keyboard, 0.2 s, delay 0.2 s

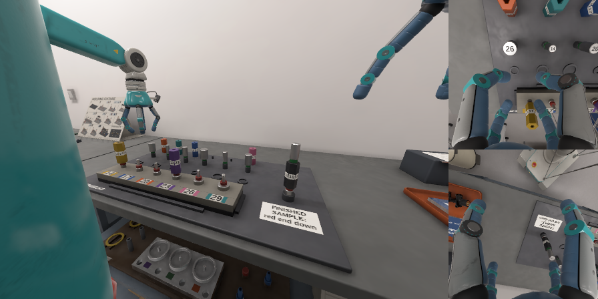R 231 -14 160, 0 100 0, -64 0 77, 126, tips 0 -73 123, 72 0 123, 0 72 123, -72 0 123. L -292 91 534, 0 100 -2, 91 0 41, 53, tips 0 33 123, 33 0 123, 0 -33 123, -33 0 123. Base. Head 50 18. Camera 1080, 0 30 95, 100 0 0

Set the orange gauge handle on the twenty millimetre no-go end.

L> d8 f12 w43 i1 x1
